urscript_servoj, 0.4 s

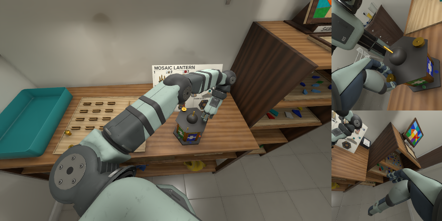R joints 169 53 58 124 79 -21 -24, 404 -254 422, 1 0 -100, 100 0 1, 81, tips 13 -10 103, 18 89 104, 3 90 105, -11 90 102. L joints 103 -8 18 38 -24 -102 -137, 523 64 167, -1 -1 -100, 100 1 -1, 19, tips 12 -23 104, 20 -54 105, 6 -54 105, -8 -36 47. Torso joints 739. Base. Head 33 53. Camera 118 38 684, 50 33 -80, 55 -84 0
servoj([2.9552, 0.9249, 1.0096, 2.1572, 1.3807, -0.3698, -0.4253]) # right
rq_move(0) # right
set_thumb([0.013, -0.010, 0.103]) # right
set_index([0.018, 0.089, 0.104]) # right
set_middle([0.003, 0.090, 0.105]) # right
set_ring([-0.011, 0.090, 0.102]) # right
servoj([1.7919, -0.1334, 0.3146, 0.6646, -0.4229, -1.7832, -2.3987]) # left
rq_move(196) # left
set_thumb([0.012, -0.023, 0.104]) # left
set_index([0.020, -0.054, 0.105]) # left
set_middle([0.006, -0.054, 0.105]) # left
set_ring([-0.008, -0.036, 0.047]) # left
set_torso([0.739])
set_base([0.000, 0.000, 0.0000])
set_head([0.5779, 0.9197])

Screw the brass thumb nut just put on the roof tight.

servoj([2.9523, 0.9217, 1.0102, 2.1556, 1.3786, -0.3696, -0.4233]) # right
servoj([1.7540, -0.3119, 0.0368, 0.5425, -0.8759, -1.9126, -2.7120]) # left
rq_move(244) # left
set_thumb([0.013, -0.038, 0.100]) # left
set_index([0.019, -0.046, 0.103]) # left
set_middle([0.005, -0.048, 0.103]) # left
set_ring([-0.008, -0.035, 0.048]) # left
set_base([0.000, 0.000, -0.0004])
